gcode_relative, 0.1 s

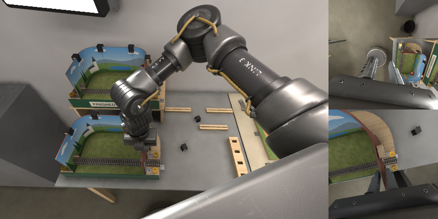R 394 -38 187, 0 0 -100, -37 -93 0, 17. L 330 401 498, 0 -1 -100, 82 -57 0, 31. Base. Head -20 52. Camera 121 -25 769, 58 -21 -79, -34 -94 0

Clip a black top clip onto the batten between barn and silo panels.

T1 G91 G1 X4.1 Y-1.9 Z11.3 A0.0 B0.0 C-0.6 S17.0
